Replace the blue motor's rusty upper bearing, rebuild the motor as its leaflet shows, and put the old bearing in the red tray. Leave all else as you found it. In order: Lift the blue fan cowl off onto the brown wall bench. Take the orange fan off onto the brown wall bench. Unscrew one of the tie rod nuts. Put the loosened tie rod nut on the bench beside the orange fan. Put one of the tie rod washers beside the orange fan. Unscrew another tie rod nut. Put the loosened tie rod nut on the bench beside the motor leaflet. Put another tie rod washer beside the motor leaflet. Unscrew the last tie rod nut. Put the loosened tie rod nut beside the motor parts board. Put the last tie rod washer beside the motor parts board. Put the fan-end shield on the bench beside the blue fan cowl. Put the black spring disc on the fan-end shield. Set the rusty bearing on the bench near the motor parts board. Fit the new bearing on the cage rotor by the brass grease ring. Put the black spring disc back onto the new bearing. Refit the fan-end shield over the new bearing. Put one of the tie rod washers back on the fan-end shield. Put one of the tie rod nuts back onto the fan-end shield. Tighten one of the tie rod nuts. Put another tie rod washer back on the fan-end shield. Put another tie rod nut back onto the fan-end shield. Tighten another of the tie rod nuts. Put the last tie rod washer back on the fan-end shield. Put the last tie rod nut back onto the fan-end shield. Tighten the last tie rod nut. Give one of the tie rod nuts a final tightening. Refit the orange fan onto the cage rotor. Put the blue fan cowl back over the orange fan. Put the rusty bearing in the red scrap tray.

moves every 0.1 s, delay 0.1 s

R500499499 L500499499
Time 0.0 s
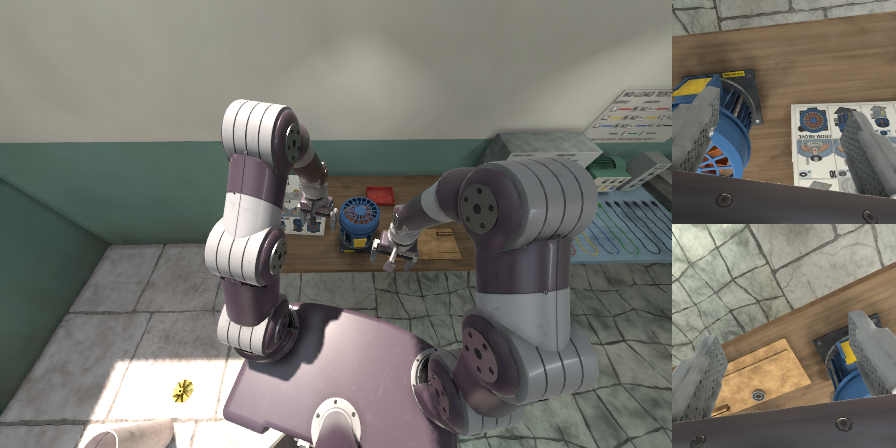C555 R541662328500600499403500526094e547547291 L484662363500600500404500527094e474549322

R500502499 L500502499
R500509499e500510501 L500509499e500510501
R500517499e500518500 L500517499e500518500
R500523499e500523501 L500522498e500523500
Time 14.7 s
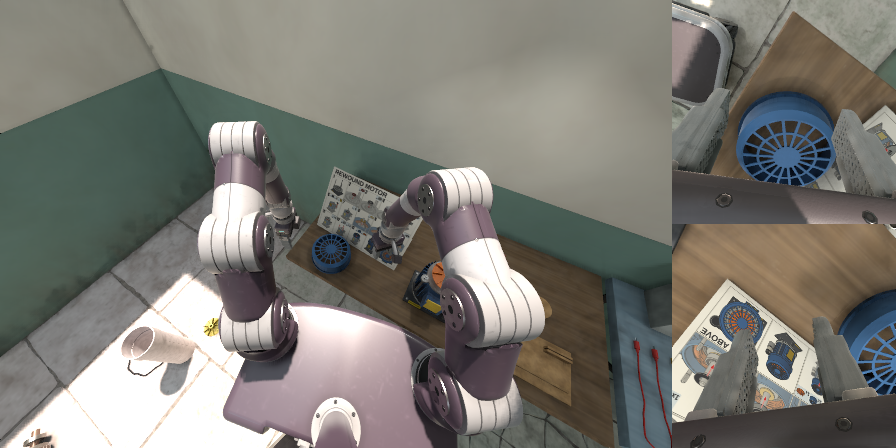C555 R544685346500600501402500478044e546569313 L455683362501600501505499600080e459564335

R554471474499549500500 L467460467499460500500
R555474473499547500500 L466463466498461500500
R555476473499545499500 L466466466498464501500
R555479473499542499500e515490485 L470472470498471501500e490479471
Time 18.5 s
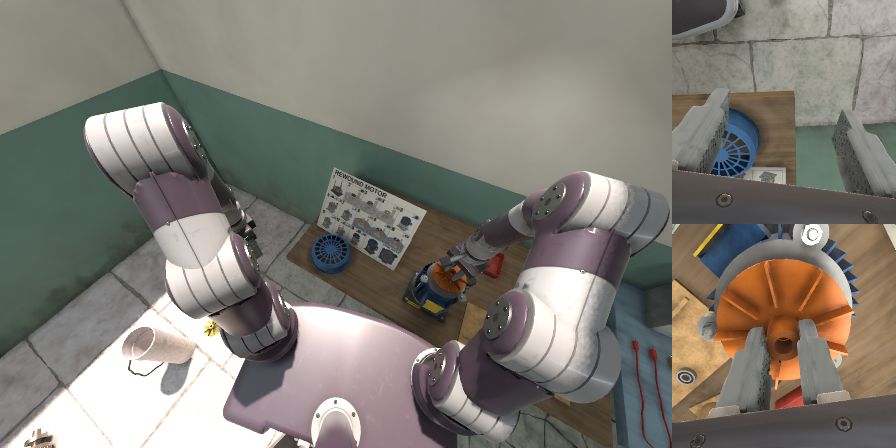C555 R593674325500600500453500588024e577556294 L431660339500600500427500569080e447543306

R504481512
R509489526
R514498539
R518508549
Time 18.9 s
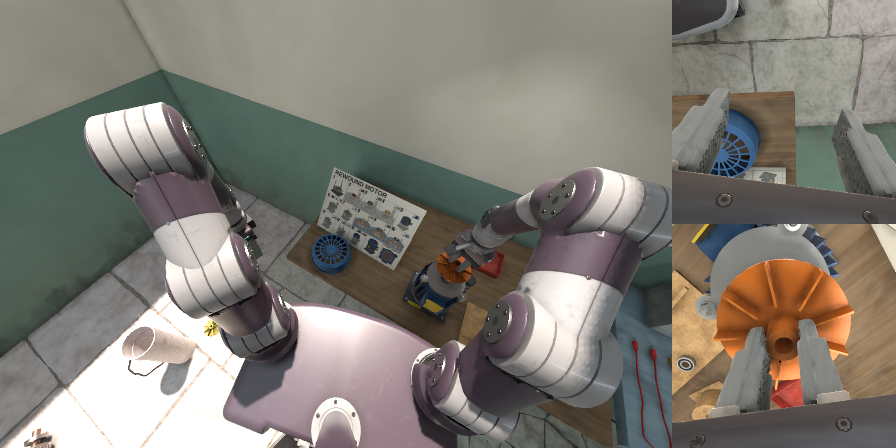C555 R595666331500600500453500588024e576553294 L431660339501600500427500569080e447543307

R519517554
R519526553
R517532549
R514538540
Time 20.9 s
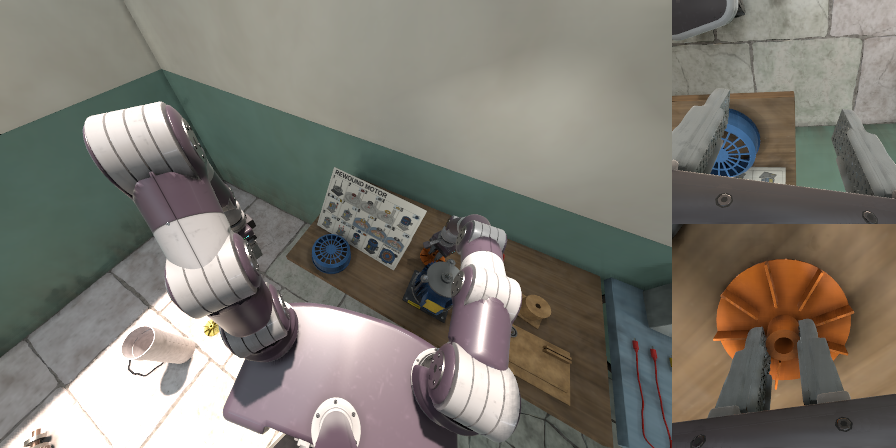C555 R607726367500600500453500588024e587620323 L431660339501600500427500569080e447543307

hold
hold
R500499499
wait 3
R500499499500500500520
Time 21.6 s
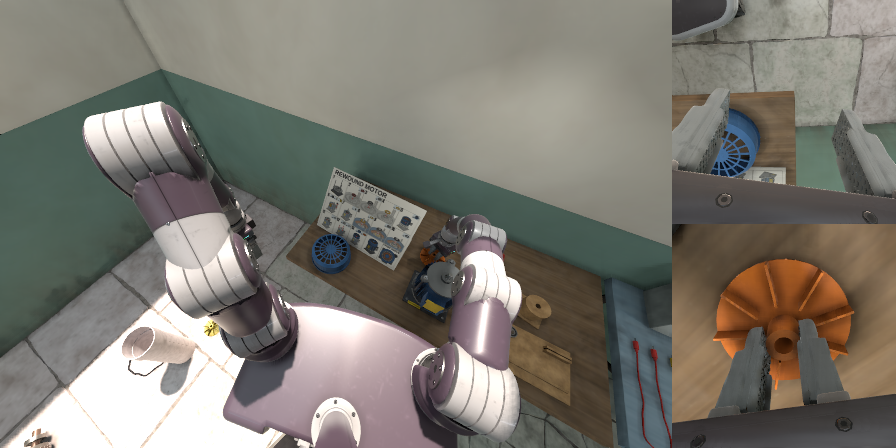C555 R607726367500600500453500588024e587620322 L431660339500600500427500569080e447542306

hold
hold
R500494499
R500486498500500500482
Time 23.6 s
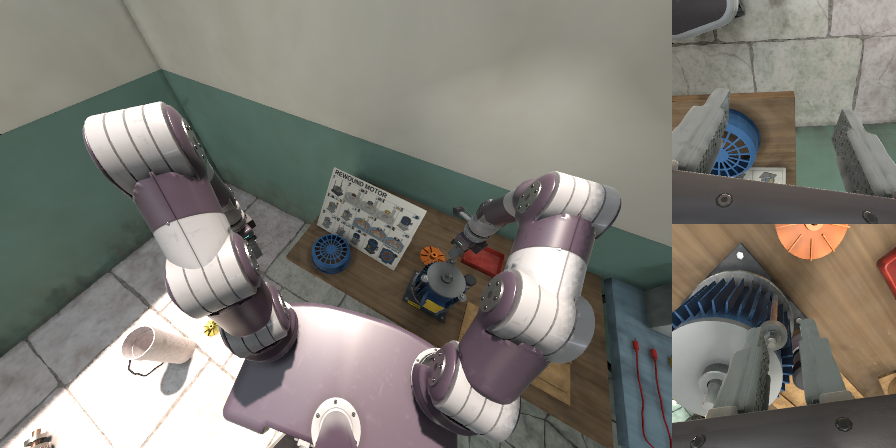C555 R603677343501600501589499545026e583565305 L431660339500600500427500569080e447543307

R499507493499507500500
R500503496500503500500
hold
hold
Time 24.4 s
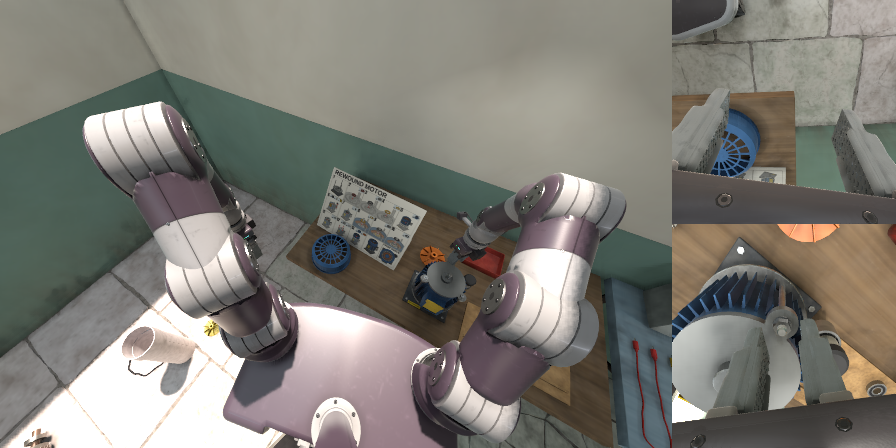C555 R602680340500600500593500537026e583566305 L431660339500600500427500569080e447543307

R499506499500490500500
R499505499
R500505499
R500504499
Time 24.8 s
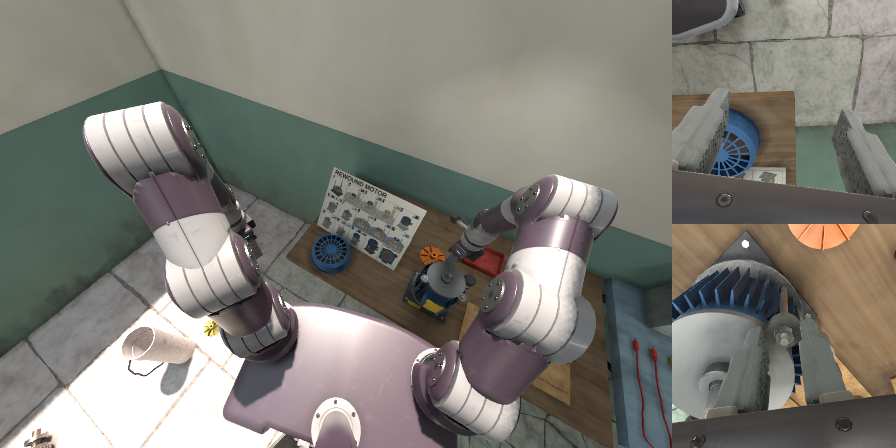C555 R602683340500600500586500550026e584568306 L431660339500600500427500569080e447543306

hold
hold
R500499499500500500474
hold
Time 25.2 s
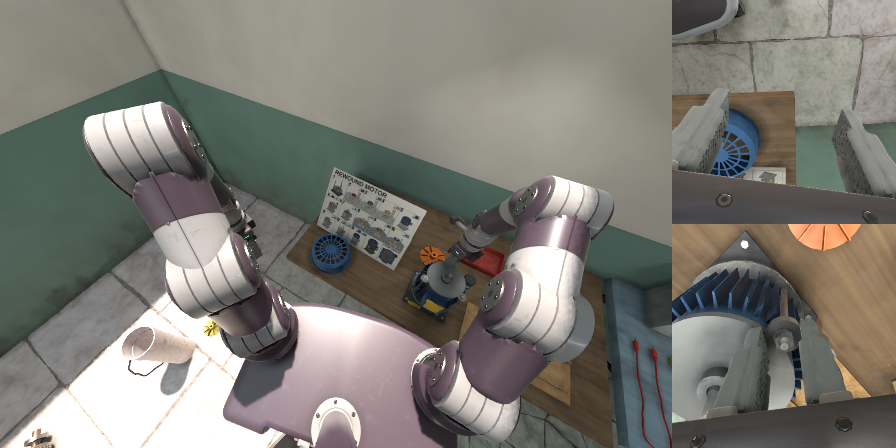C555 R602685340500600500587500550026e584569306 L431660339500600500427500569080e447543306

hold
hold
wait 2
R500499499500477500500
R500499499500454500500
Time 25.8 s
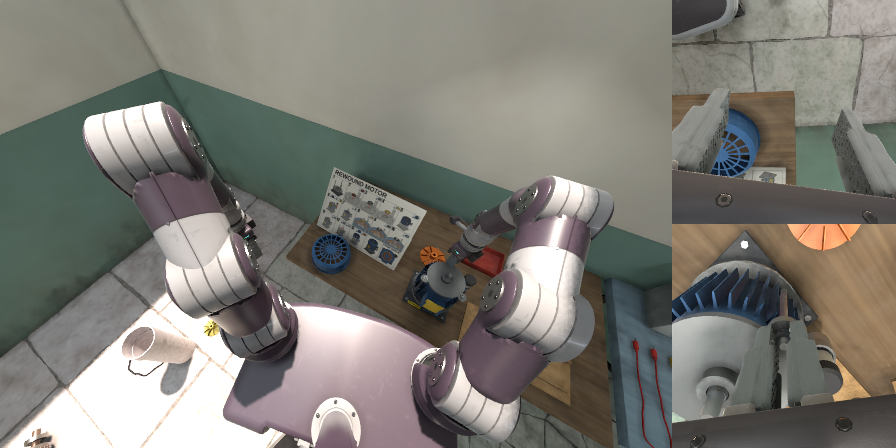C555 R602685340500600500587500550012e584569306 L431660339500600500427500569080e447543306

R500499499500445500500
R500499499500445499500
R500499499500444499500
R500499499500444500500
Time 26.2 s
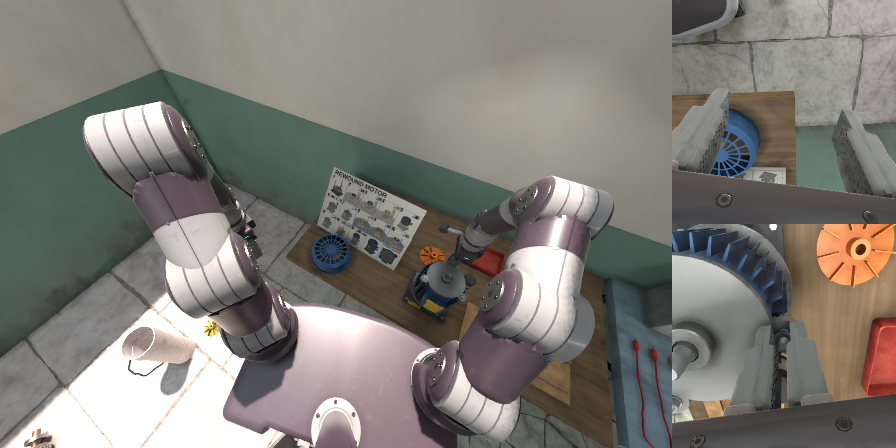C555 R602684340500600500530500595012e584569306 L431660339500600500427500569080e447543306

R500499499500445500500
R500499499500445500500
R500499499500445500500
R500499498500445500500
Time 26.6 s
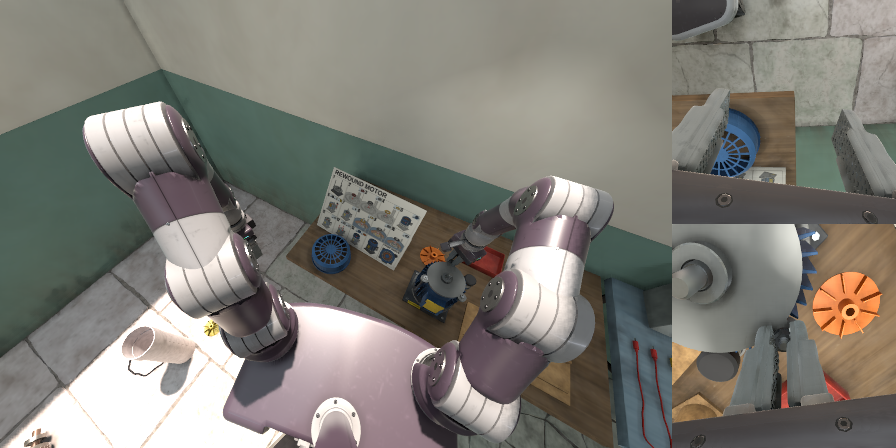C555 R602684340500600500450500587012e584569306 L431660339500600500427500569080e447543306

R500499498500445500500
R500499498500445500500
R500499498500444499500
R500499498500444499500
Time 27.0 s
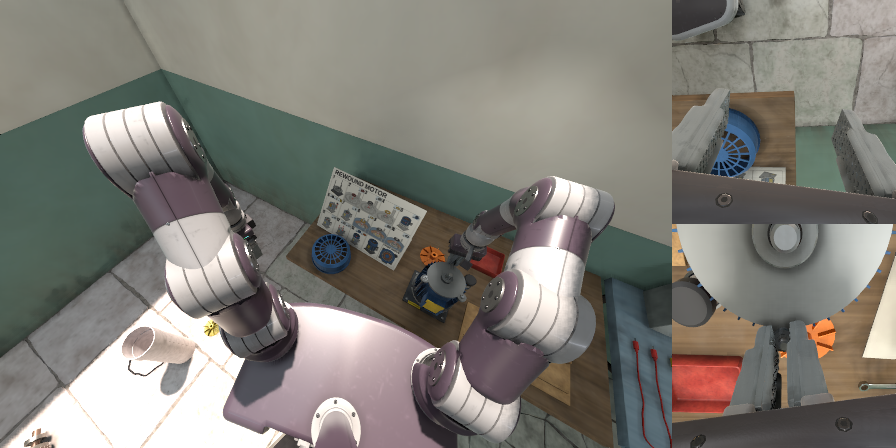C555 R602684340500600500403500523012e584569306 L431660339500600500427500569080e447543306

R500499498499445499500
R500499498499445499500
R500499498499445499500
R500499498500445500500
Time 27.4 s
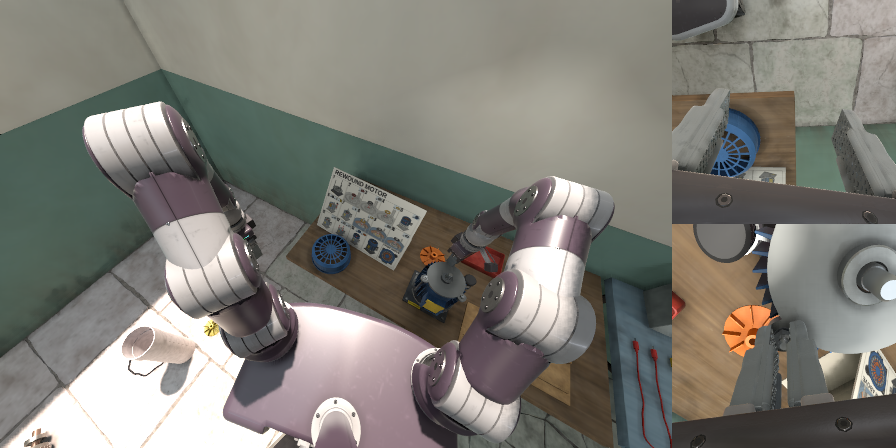C555 R602684340500600500417500444012e584569306 L431660339500600500427500569080e447542306

R500499499500444500500
R500499499500444499500
R500499499500445499500
R500499499500444499500
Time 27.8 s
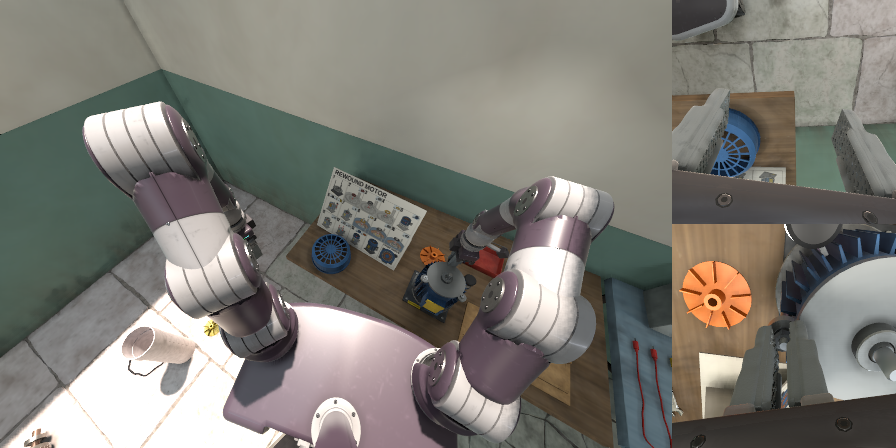C555 R602684340500600500485500401012e584569306 L431660339500600500427500569080e447542306

R500499499500445500500
R500499499500448500500
R500499499500467500500
hold
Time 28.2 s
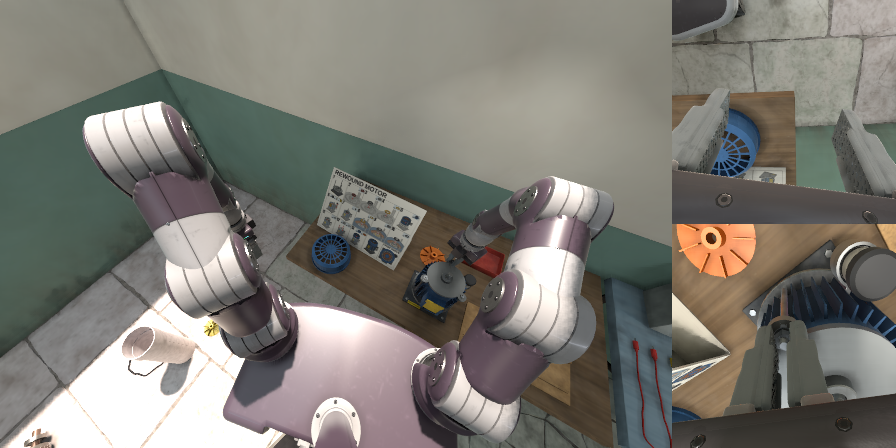C555 R602684340500600500561500421012e584569306 L431660339500600500427500569080e447543306

hold
R500499499500500500500
R500499499500500500515
R500499499500500500509
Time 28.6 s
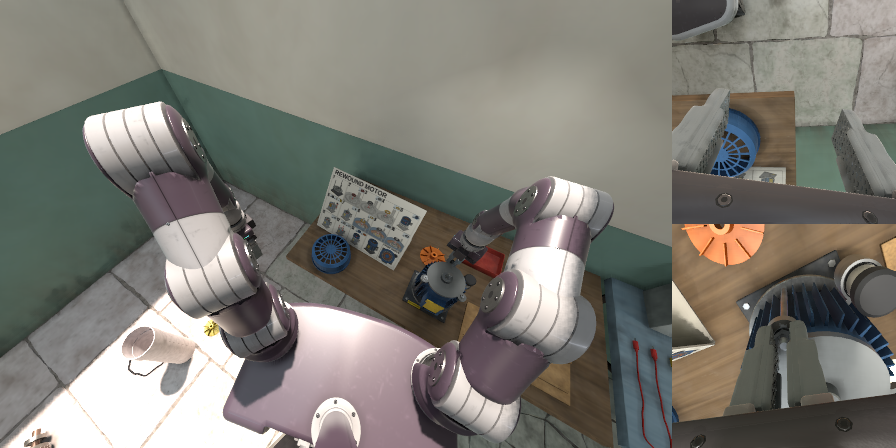C555 R602684340500600500569500427012e584569306 L431660339500600500427500569080e447543306

hold
hold
R500499499500504500500
R500499499500524500500
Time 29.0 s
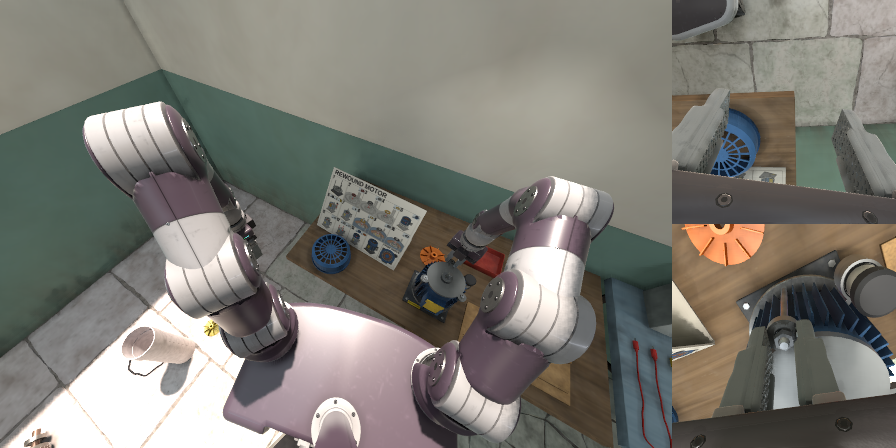C555 R602684340500600500569500427021e584569306 L431660339500600500427500569080e447543306

R500499499500546500500
R500499499500557500500
R500499499500559500500
R500499499501559500500
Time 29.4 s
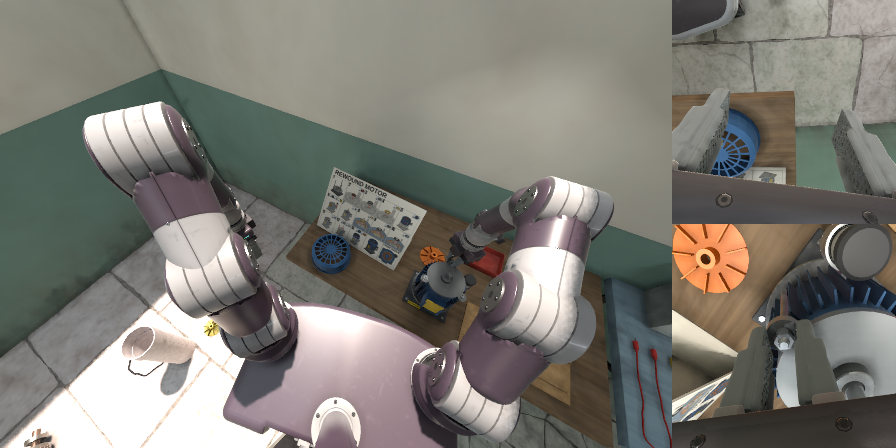C555 R602684340500600500520500402021e584569306 L431660339500600500427500569080e447543306

R500499499500559500500
R500499498500559500500
R500500499500559500500
R499500499500558500500
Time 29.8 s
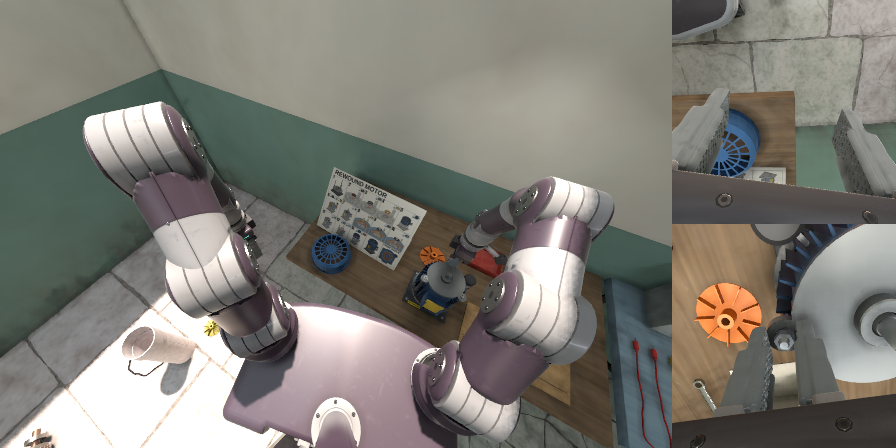C555 R602684340500600500437500422021e584569306 L431660339500600500427500569080e447543306

R500499499500558500500
R500499499500559500500
R500499499501559500500
R500499499501559500500
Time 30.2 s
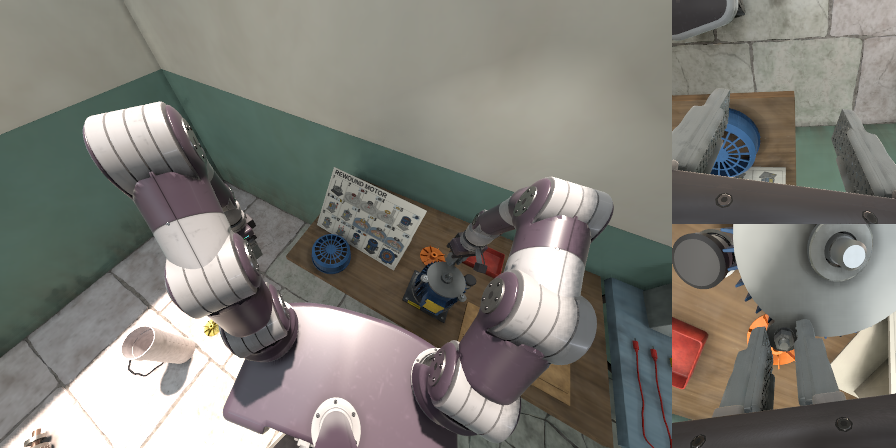C555 R602684340500600500400500498021e584569306 L431660339500600500427500569080e447543306

R500499499500559501500e502498503 Le500500499
R500499499500558501500
R500500499500558500500
R500499499501558500500
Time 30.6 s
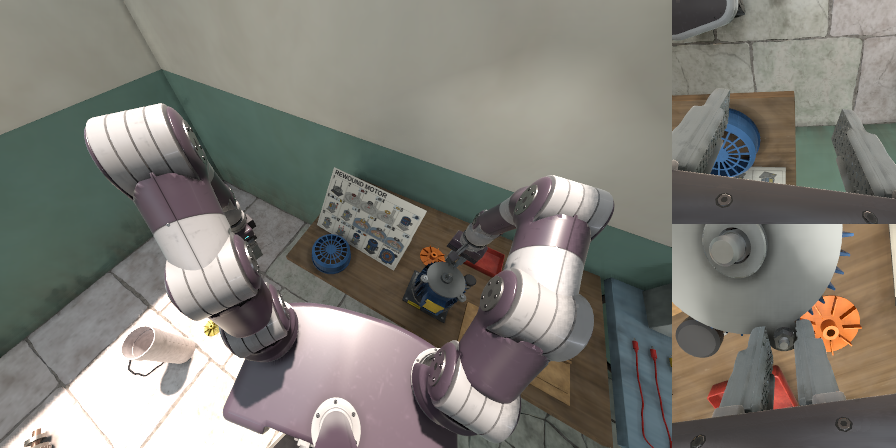C555 R602684340500600500434500576021e584569307 L431660339500600500427500569080e447543306

R500499499501559500500
R500499499501559500500
R500499499500559500500
R500499499500559500500
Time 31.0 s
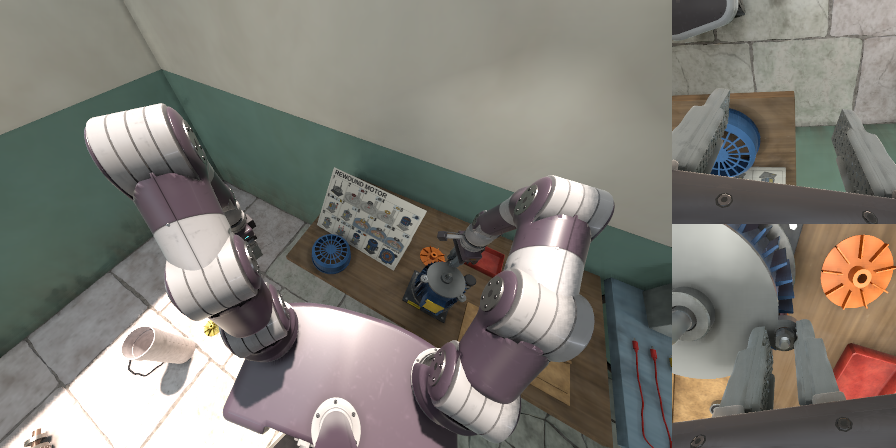C555 R602684340500600500516500599021e584569307 L431660339500600500427500569080e447543306

R500499499500558500500
R500499499501558500500
R500499499501554500500
R499500499500535500500
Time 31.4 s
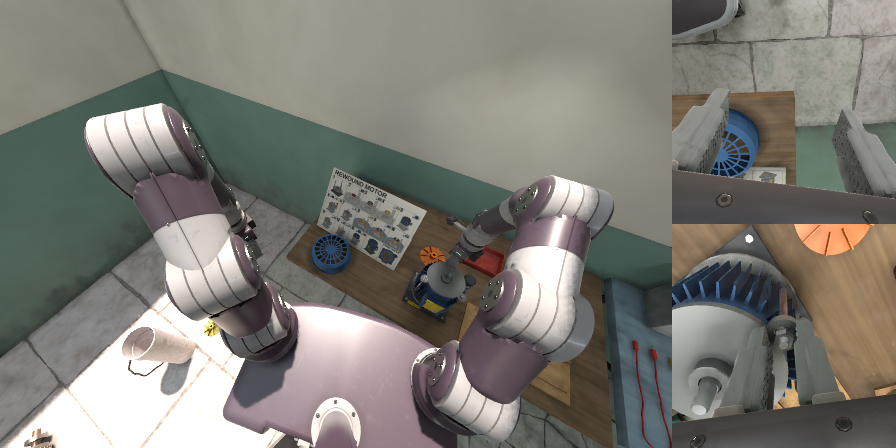C555 R602684340500600500585500552021e584569306 L431660339500600500427500569080e447543306

R499500499500513500500
hold
hold
R500499499500499500479
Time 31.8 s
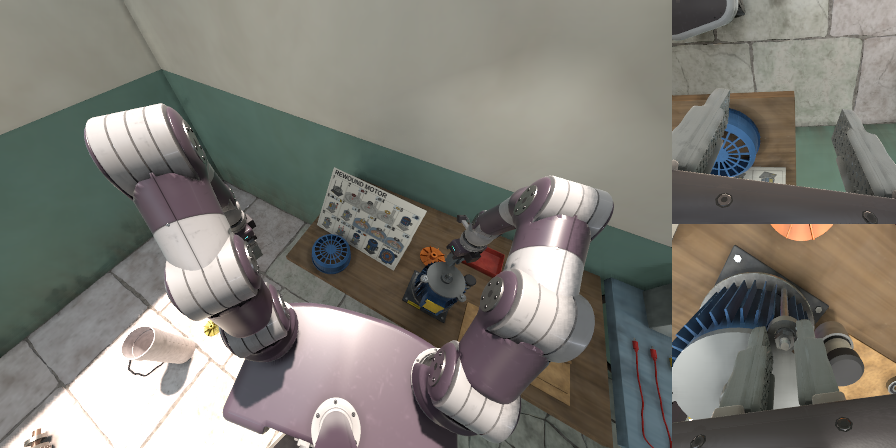C555 R602684340500600500597500523021e584569306 L431660339500600500427500569080e447543306

hold
hold
hold
R500499498500487500500
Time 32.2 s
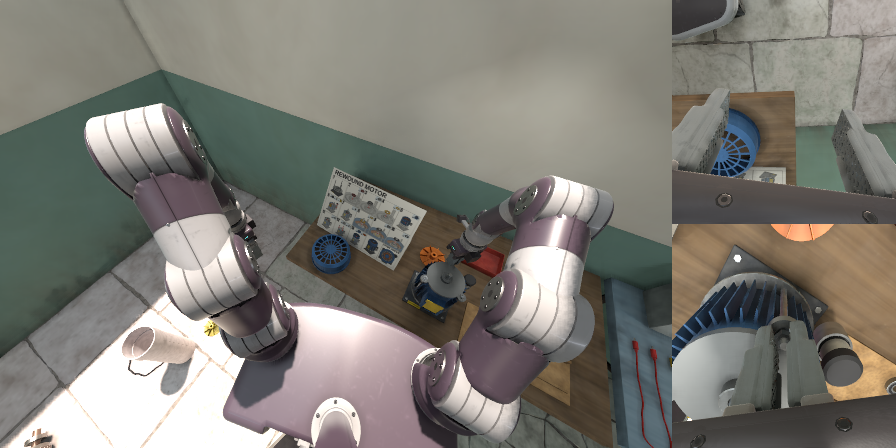C555 R602684340500600500597500523012e584569306 L431660339500600500427500569080e447543306

R500499498500464500500
R500499498500448500500
R500499499500442500500
R500499499500441500500
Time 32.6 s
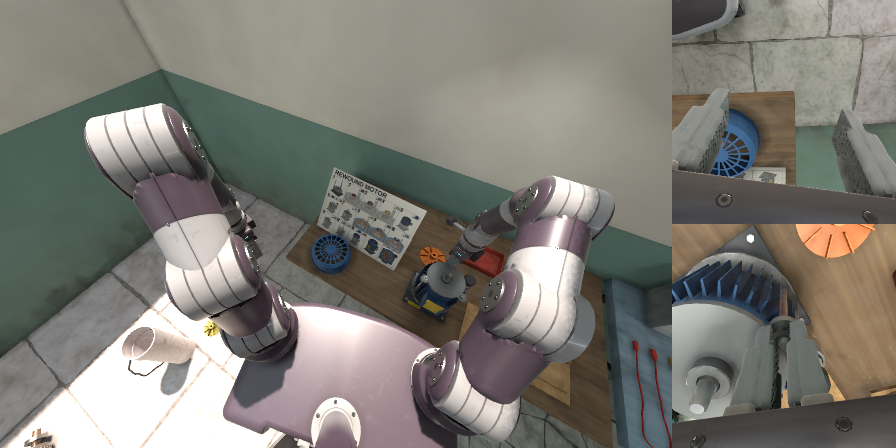C555 R602684340500600500570500571012e584569306 L431660339500600500427500569080e447543306

R500499499500441499500
R500499499500441499500
R500499499500441500500
R500499499500441500500
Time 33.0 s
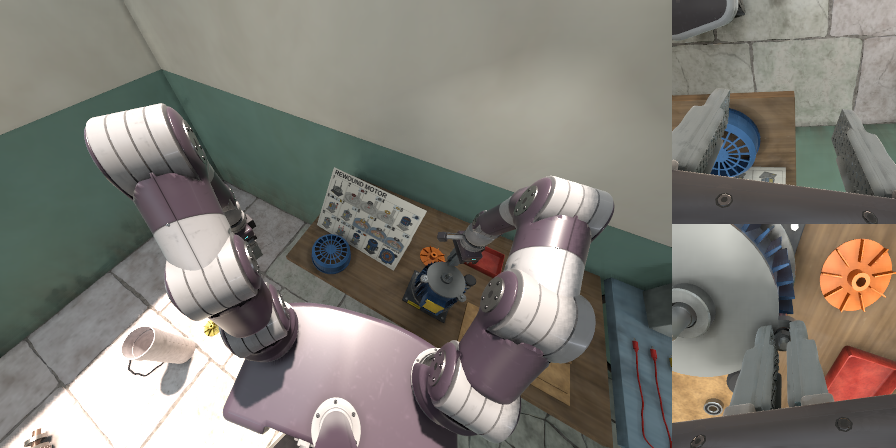C555 R602684340500600500490500599012e584569306 L431660339500600500427500569080e447543306

R500499499500442500500
R500499499500442499500
R500499499500441499500
R500499499500441499500
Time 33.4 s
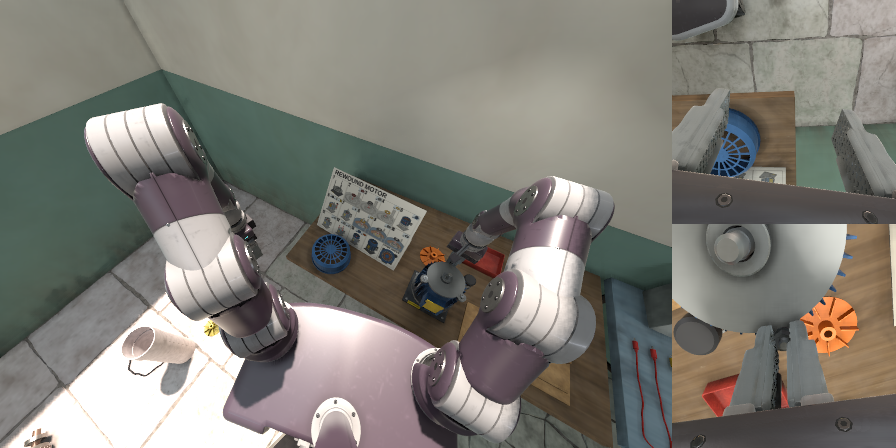C555 R602684340500600500417500556012e584569306 L431660339500600500427500569080e447543306

R500499499499441500500
R500499499499441500500
R500499499500442499500
R500499499500442499500
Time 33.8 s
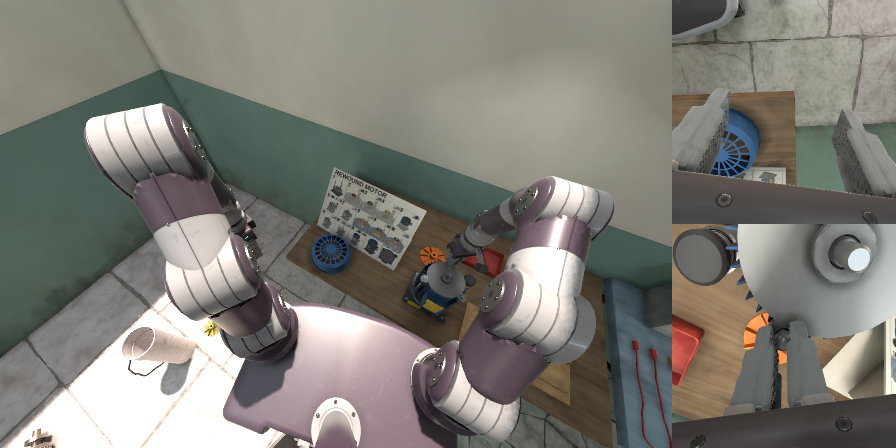C555 R602684340500600500404500473012e584569306 L431660339500600500427500569080e447543306

R500499499500441499500
R500499499500441500500
R500499499500441500500
R500499499500442499500
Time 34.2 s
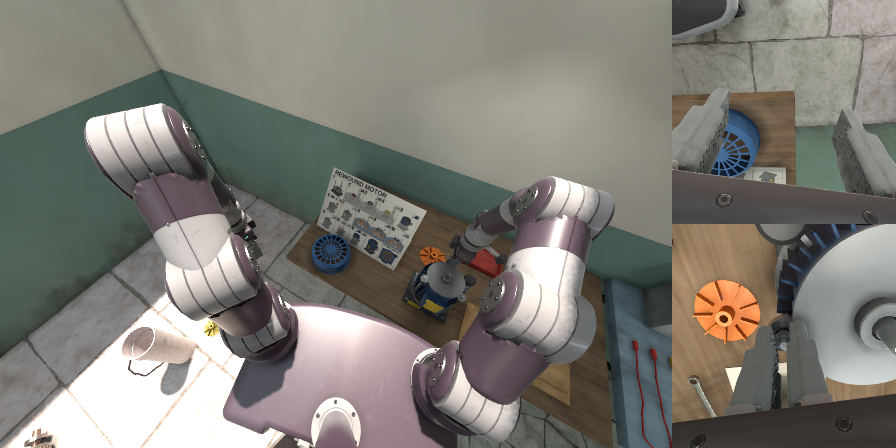C555 R602684340500600500459500409012e584569306 L431660339500600500427500569080e447543306

R500499499500442499500
R500499499500441499500
R500499499500441500500
R500499499500454500500
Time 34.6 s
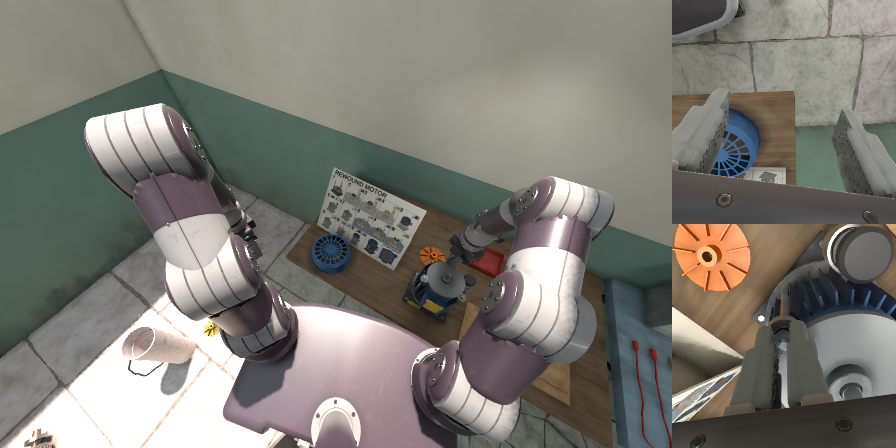C555 R602684340500600500543500410012e584569306 L431660339500600500427500569080e447543306

R500499498500478499500
hold
hold
R500499499499500500515
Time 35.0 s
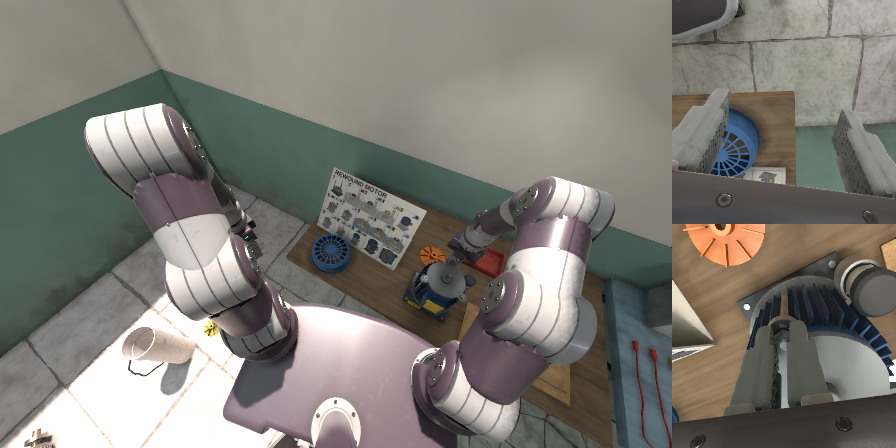C555 R602684340500600500569500427012e584569306 L431660339500600500427500569080e447543306

R500499499500500500509
R500499499500500500500
hold
R500499499500504500500 L500500499
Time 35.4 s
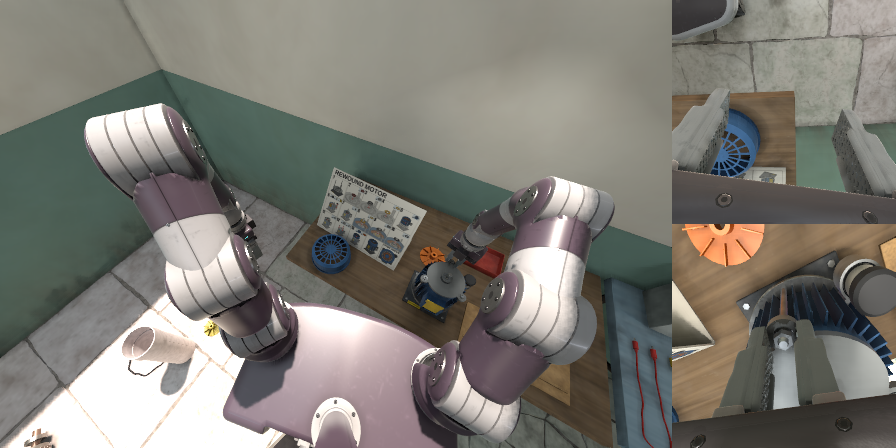C555 R602684340500600500569500427021e584569306 L431660339500600500427500569080e447543306

R500499499500524500500
R500499499500546500500
R499500499500556500500
R499500499501559500500
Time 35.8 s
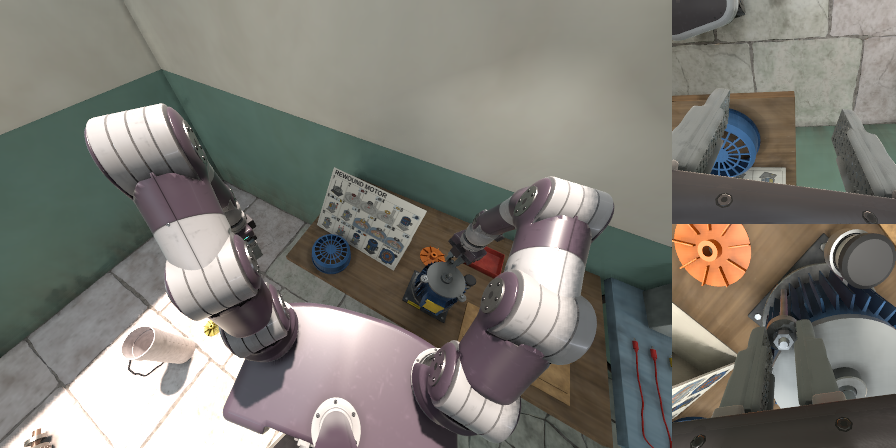C555 R602684340500600500530500405021e584569306 L431660339500600500427500569080e447543306

R500499499501559500500
R500499499500559500500
R500499499500558501500
R500499499500558500500
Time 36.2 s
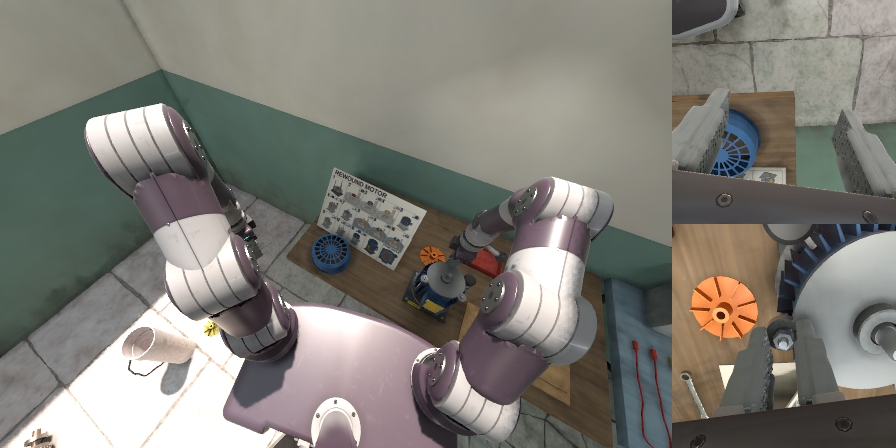C555 R602684340500600500446500416021e584569306 L431660339500600500427500569080e447543306

R500499499500559500500
R500499499500559500500
R500499499501559500500
R500499499501559500500
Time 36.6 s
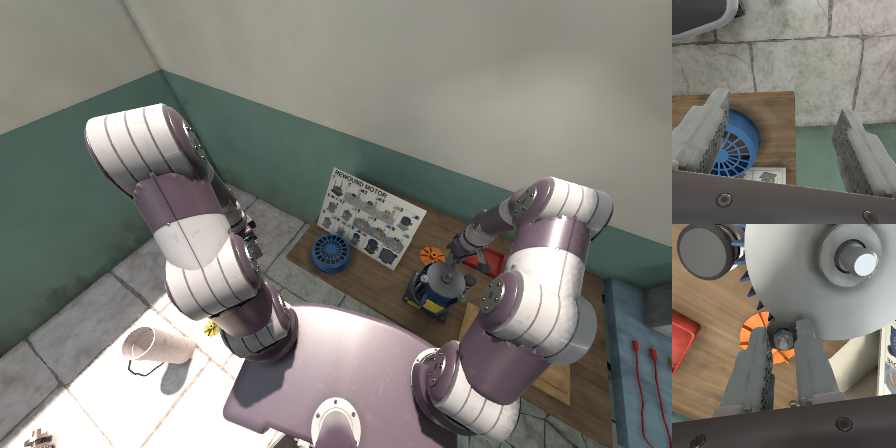C555 R602684340500600500401500487021e584569306 L431660339500600500427500569080e447543306

R500499499500558501500
R500500499500559501500
R500500499500559500500
R500499499501558500500
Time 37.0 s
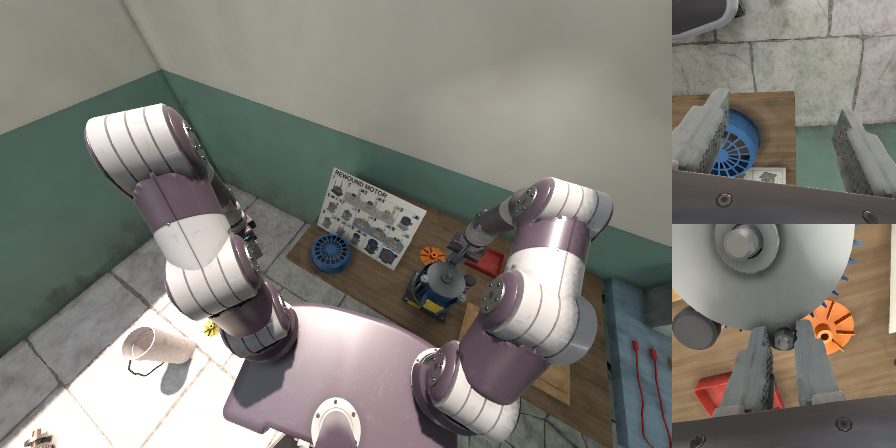C555 R602684340500600500427500568021e584569306 L431660339500600500427500569080e447543306

R500499499501558500500e502497502 Le500500499
R500499498500559500500
R500499499500559500500
R500499499501559500500
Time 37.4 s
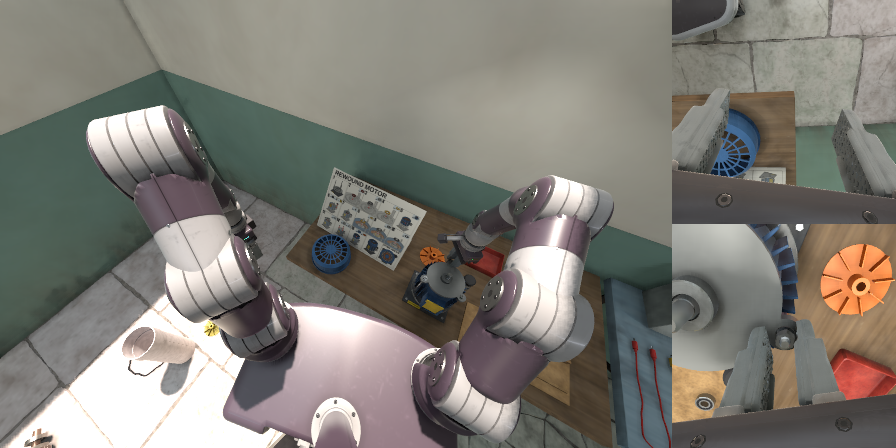C555 R602684340500600499505501600021e584569307 L431660339500600500427500569080e447543306

R500499499501558500500
R500500499501558500500
R500500499500559500500
R500499499500555500500
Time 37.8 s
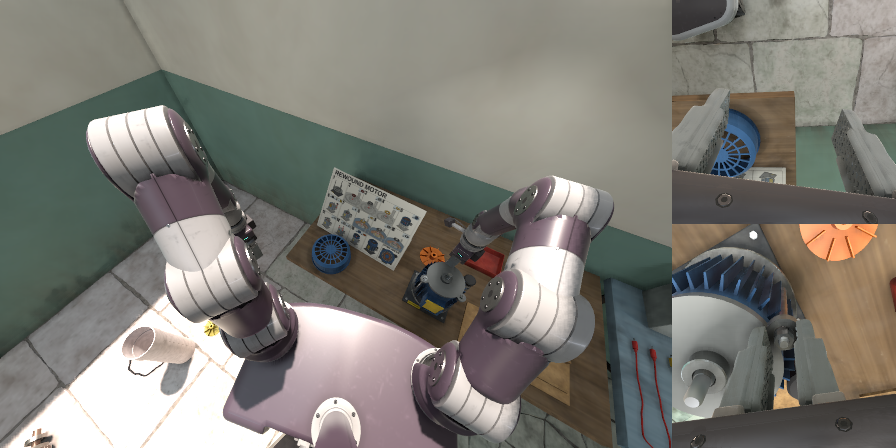C555 R602685340500600500579500561021e584569306 L431660339500600500427500569080e447543306

R499499499500535500500
hold
hold
R500499499501500500500
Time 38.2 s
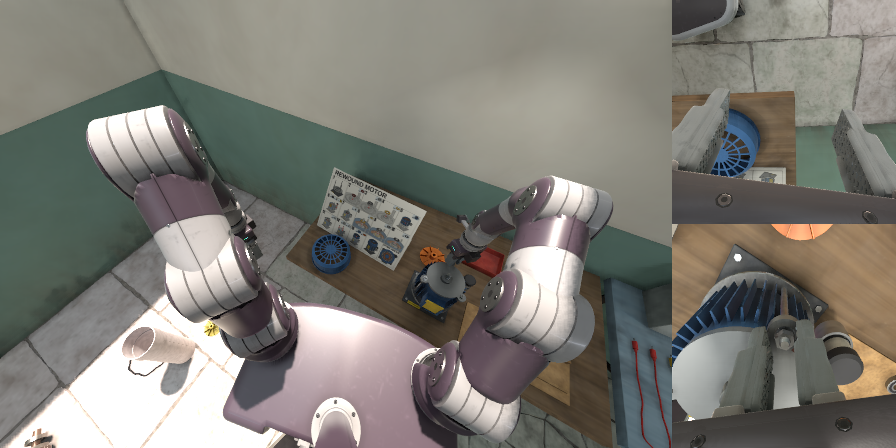C555 R602684340500600500597500523021e584569306 L431660339500600500427500569080e447543306

hold
R500499499500500500500
hold
hold
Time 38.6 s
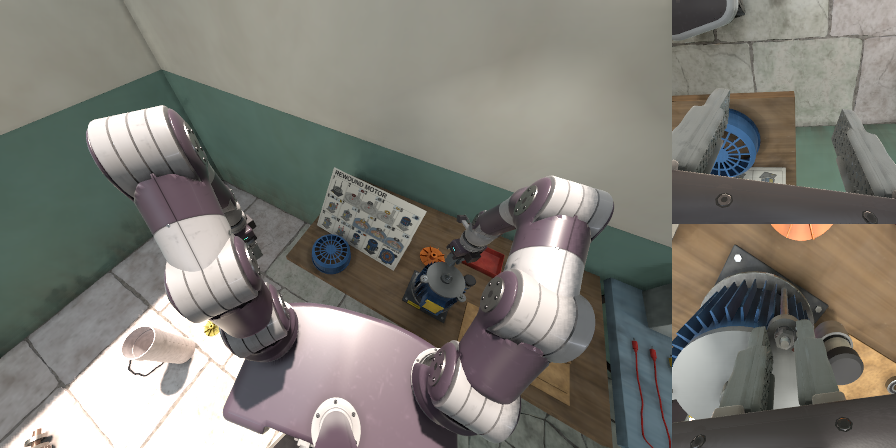C555 R602684340500600500597500523021e584569306 L431660339500600500427500569080e447543306

R500500499500500500479
hold
hold
hold
R500499498500496500500
